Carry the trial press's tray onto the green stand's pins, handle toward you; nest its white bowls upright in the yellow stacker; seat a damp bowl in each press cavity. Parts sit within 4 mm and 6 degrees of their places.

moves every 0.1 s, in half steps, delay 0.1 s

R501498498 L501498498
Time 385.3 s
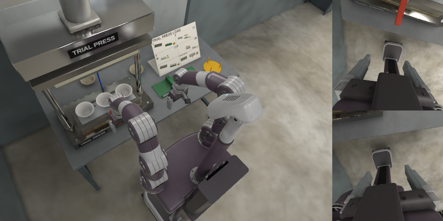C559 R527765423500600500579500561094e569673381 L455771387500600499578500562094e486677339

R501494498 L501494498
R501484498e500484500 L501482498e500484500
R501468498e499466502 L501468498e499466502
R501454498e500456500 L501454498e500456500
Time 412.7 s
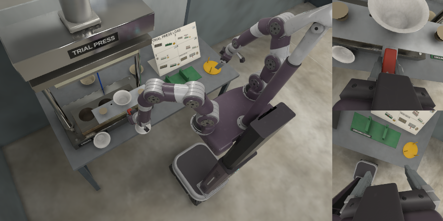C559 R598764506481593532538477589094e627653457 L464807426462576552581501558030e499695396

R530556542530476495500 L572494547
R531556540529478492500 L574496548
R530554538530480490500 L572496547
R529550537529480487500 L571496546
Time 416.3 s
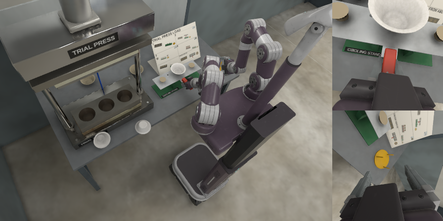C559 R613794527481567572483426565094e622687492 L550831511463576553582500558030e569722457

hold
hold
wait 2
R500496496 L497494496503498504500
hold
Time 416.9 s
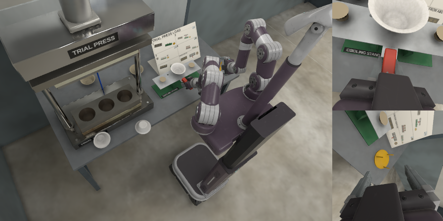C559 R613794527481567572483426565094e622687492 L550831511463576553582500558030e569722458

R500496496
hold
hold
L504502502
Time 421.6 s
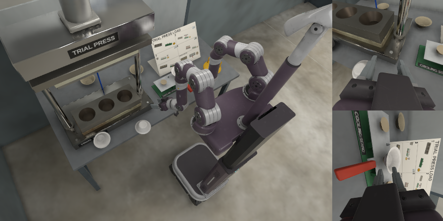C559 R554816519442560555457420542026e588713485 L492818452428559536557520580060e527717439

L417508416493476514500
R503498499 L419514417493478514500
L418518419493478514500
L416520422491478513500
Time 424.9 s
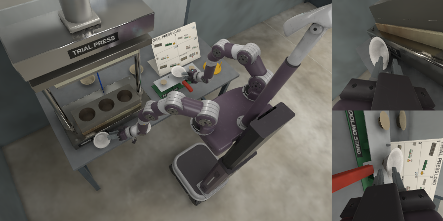C559 R548822525442559556457420541026e587720487 L423842404408539496516548586026e494754403

R500500500
hold
hold
R504498500500500500474 L503498499502500501474
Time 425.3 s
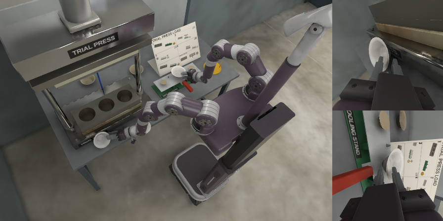C559 R547823525442559556457420541026e587720487 L422843404408539496516548586026e494754402

hold
R503498499
hold
R503498499 L502496501
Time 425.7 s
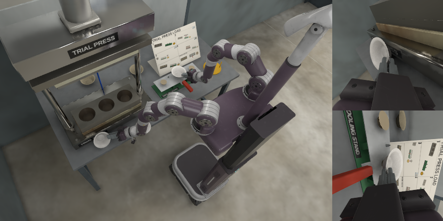C559 R547823525442559556457419541005e587720487 L422843404408539496516547587008e494755402

R502486501 L506486496
R502472501 L513474491500504500500
R504464500499502502500 L516468490496506498500
R504466500 L516470490492506498500
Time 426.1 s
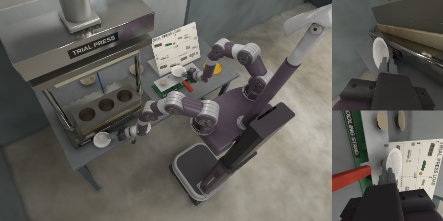C559 R547820526442560556457420541005e587717486 L423840403408539496517547587007e494751401

R503480499 L515474492487510498500
R502492501 L516478495481514497500
L517478497475518496500
L519476498471520495500
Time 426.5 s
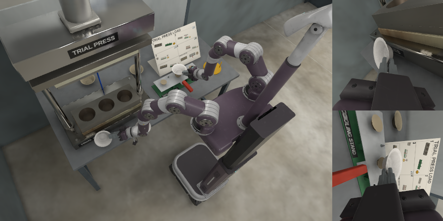C559 R548816526442559556458419542005e588713486 L426835401409541500524555580007e493744399

L520474496471520495500
L522474496471522495500
L522474496469522496500
L520474496469522496500
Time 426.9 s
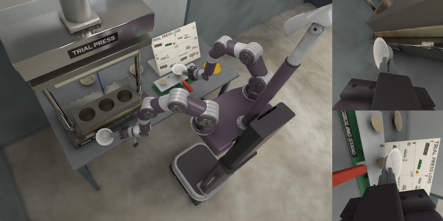C559 R548816526442559556458419542005e588713486 L431830401411546505540570559007e492734396

L520474496471522495500
L521474495471520495500
L521474495470520494500
L520474496470522494500
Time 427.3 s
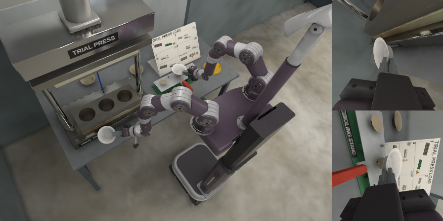C559 R548816526442559556458419542005e588713486 L435825400414551508550578538007e492728395

L522474496470522494500
L522476496471522495500
L518478496473520496500
L516480495477516497500
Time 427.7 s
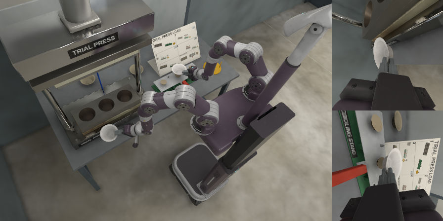C559 R548816526442559556458419542005e588713486 L439820399418557509557581511007e493719393

L513484497483512498500
L510488498489508499500
hold
L503496499498500499500
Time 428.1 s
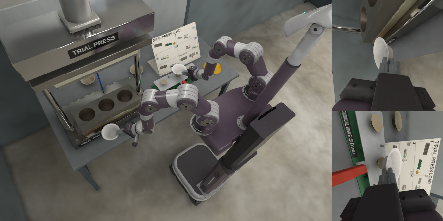C559 R548816526442559556458419542005e588713486 L442817398420560510559580494007e494714393

hold
hold
R512486508500502500500 L506482510500502500500
R523474521498506499500 L512464521499506502500
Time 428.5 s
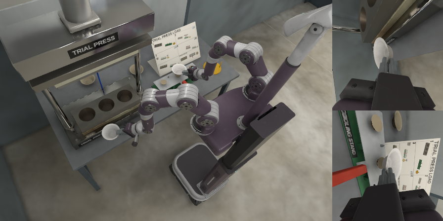C559 R548815526442559556458419542005e589712486 L442817398421560509560580493007e494713393

R548474542498514499500 L525450544501512503500
R572484558498522499500 L538444566501518503500
R583494566500526500500 L547444580501522503500
R589500567500526500500 L553448582501524503500
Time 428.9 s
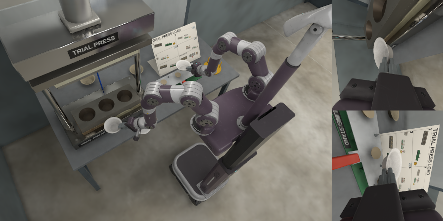C559 R559811536450560562463420547005e596708492 L448806409421559517558581487007e499702400

R594502563500526500500 L555450581501526503500
R598504555500528500500 L561452580501526503500
R598508549500528500500 L567454576501528503500
R602512546498528499500 L571454573501528503500
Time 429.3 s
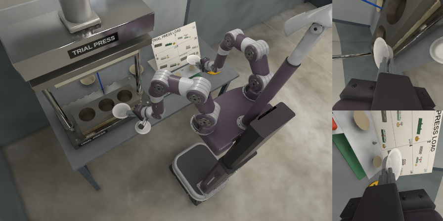C559 R576812547460561569471420553005e605709497 L458797425424558529554581478007e505695407

R604514543498528499500 L573454568502528501500
R604516538501526498500 L577454565504528502500
R603522531501526498500 L580456560503528504500
R598528524498526499500 L577458552503526504500
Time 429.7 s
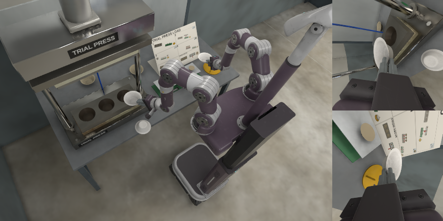C559 R601816558476561575483421559005e619713504 L476786441431556546546583468007e519684415

R575536515498520499500 L561468539502522501500
R548542506500512500500 L541478525502516501500
R522544500500506500500 L519490512
R505538498
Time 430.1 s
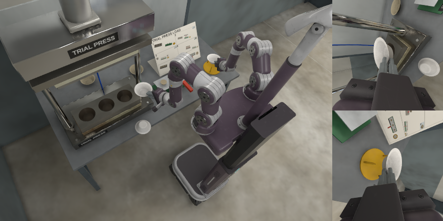C559 R615823561485562577490422561005e624719507 L487781449437555554540583462007e524680416

R499522497 L499498497
hold
hold
R502498496
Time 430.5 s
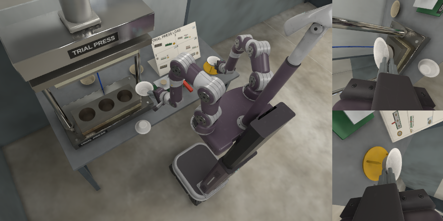C559 R615829561486562577491422561005e625724507 L487780449437555555540584462007e525680416

hold
hold
R498498499 L499500497
R497498496 L499500497
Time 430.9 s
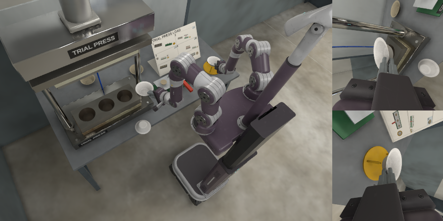C559 R615829561486562577491422561005e625724507 L487780449437555555540584462007e525680416

hold
hold
hold
R502480501
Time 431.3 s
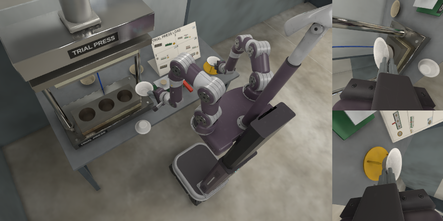C559 R615829560486562577491422561005e624724507 L487780449437555555540584462007e525680416

R502460505
R505448512503502499500
R507446513
R509470509503502499500
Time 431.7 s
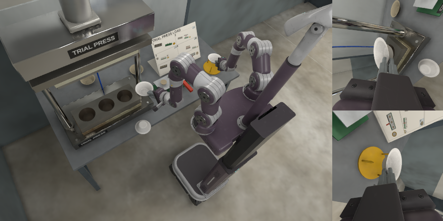C559 R616819562487561578491421561005e625716506 L487780449437555555540584462007e525680416

R507500504
R506522501502502501500
R504530500
R502520496
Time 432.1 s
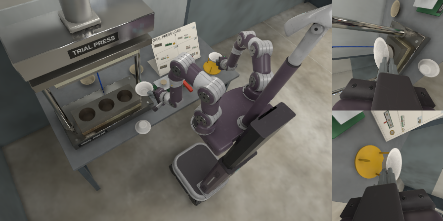C559 R617822563487561578492421560005e626717507 L487780449437555555540584462007e525680416

hold
hold
R501498498
hold
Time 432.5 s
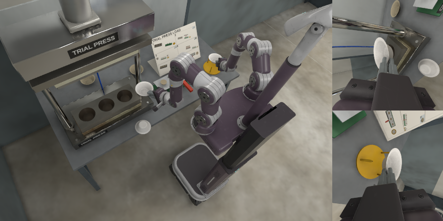C559 R617823563488561579492420560005e626720507 L487780449437555555540584462007e525680416

R500508500504500500500
R501520498507500499500
R502532496509500500500
R502538496508500502500
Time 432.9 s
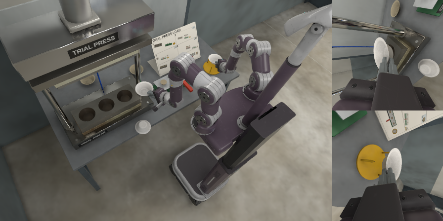C559 R617827563488558580491419557005e625724507 L487780449437555555540584462007e525680416

R502540496506500501500
R499538497
R499538497502500501500
R502536496
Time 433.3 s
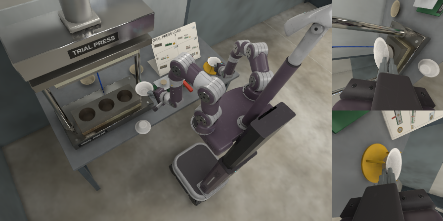C559 R617836563487555583492417554005e625734507 L487780449437555555540584462007e525680416

R502530496
R502522496
hold
R501500498
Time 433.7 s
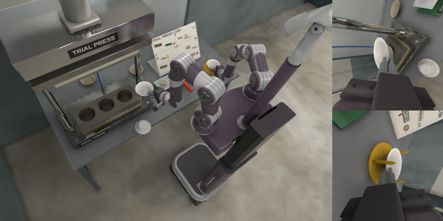C559 R617842563487555583492416554005e626742507 L487780449437555555540584462007e525680416

hold
hold
R499498497500500500511
hold
hold
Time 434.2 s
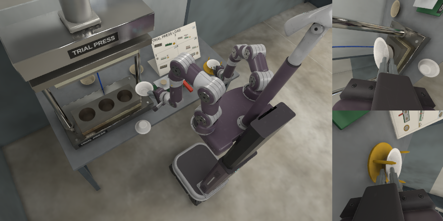C559 R617842563487555583492416554016e626742507 L487780449437555555540584462007e525680416

hold
R502492492
R504484475
R505470462
R506458456
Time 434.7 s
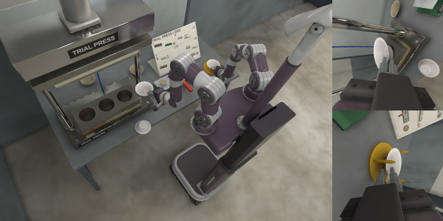C559 R618840560487555583492417554016e625738506 L487780449437555555540584462007e525680416

R507440454498500499500
R508422457
R509410460498500499500
R511408461498500499500
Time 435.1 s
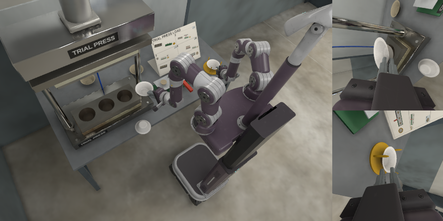C559 R619826550488556582492417556016e626722504 L487780449437555555540584462007e525680416

R507420468498500499500
R504442478
R504466488
R502484496500500500500
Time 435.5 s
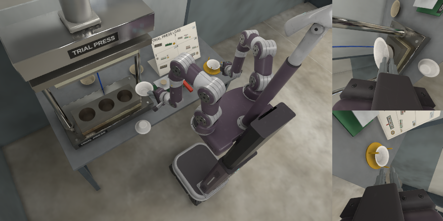C559 R620811544488557581491418557016e626709501 L487780449437555555540584462007e525680416

hold
hold
hold
B499501500
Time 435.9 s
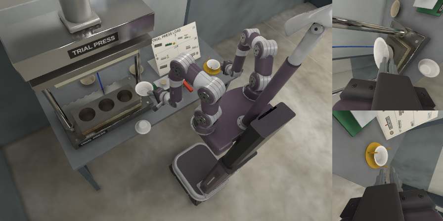C559 R620810544488558581491418557016e626708501 L487780449437555555540584462007e525680416

B496505500
B491512500
B486518500
B481524500
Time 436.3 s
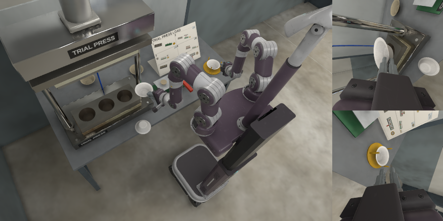C559 R619811539488558581491418557016e625708495 L486780444437555555540584462007e523680411

B477529500
B473535500
B469539500
B466543500
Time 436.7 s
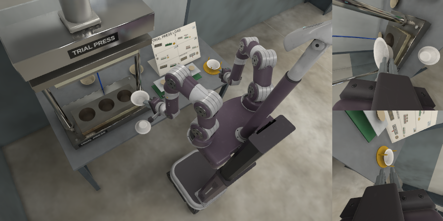C559 R614810524488558581491418557016e621708483 L481780429437555555540584462007e519680398

B463547500
B460551500
B458554501
B457555501
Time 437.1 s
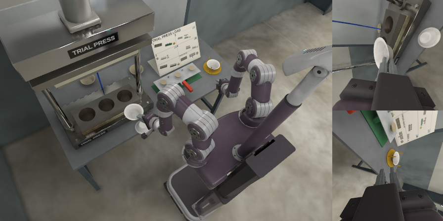C559 R607810499488558581491418557016e614708459 L473780404437555555540584462007e512680374

B456556500
B456557500
B455557500
B456556500
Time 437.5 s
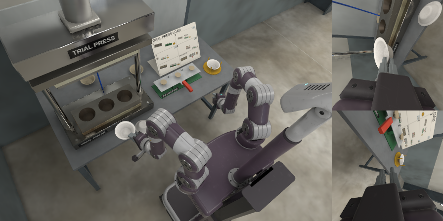C559 R597810469488558581491418557016e604708430 L464780374437555555540584462007e502680345

B457555500
B459553500
B461550500
B464546500
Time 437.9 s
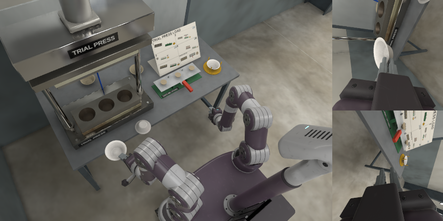C559 R588810441488558581491418557016e595708401 L455780345437555555540584463007e493680316

B467542501
B471537501
B474533500
B479527500
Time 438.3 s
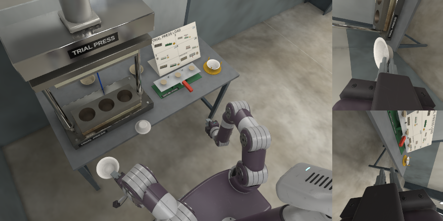C559 R581810419488557581491418557016e588708379 L448780324437555555540584463007e486680294

B483522500
B488516500
B492510500
hold
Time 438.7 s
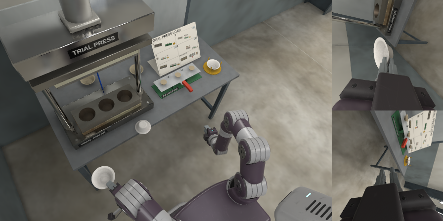C559 R578810409488557581491418557016e584708367 L445780313437555555540584463007e483680282

hold
hold
hold
hold
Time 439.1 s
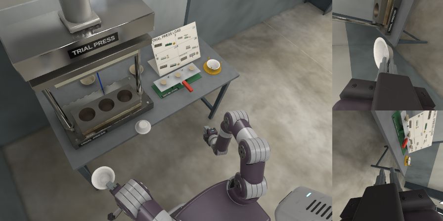C559 R578811409488558581491418557016e584708366 L445780314437555555540584462007e482680281

hold
hold
R501502498 L501502498
R500510500e500512500 L500510500e500512500
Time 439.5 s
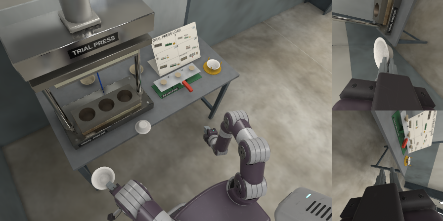C559 R578810409488558581491418557016e584708366 L445780313437555555540584463007e482680281

R500518500e500520500 L501518498e500520500
R501524498e500526500 L502524496e503526499
R501528498e500532500 L502530496e503532499
R501536498e500538500 L501538498e499540502
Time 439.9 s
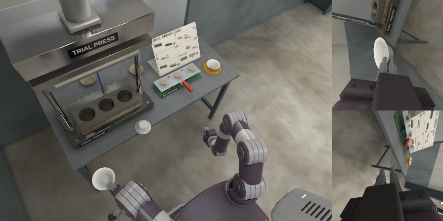C559 R578815409488558581491418557016e584712366 L445785313437555555540584463007e482684281

R501542498e500546500 L501544498e496544504
R501550498e499552502 L501550498e496550504
R501550498e499552502 L501550498e496552503
R502546496e500548500 L501546498e499548502
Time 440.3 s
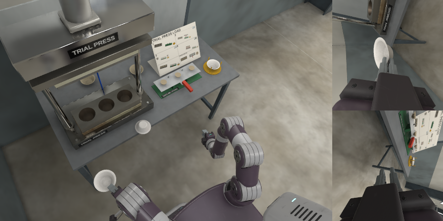C559 R578827409488558581491418557016e584725366 L445797313437555555540584463007e481697281

R502544496e500546500 L501544498e500544500
R501542498e500544500 L502542496e501542498
R501540498e500542500 L501540498e501542498
R499540497e500542500 L501540498e500542500
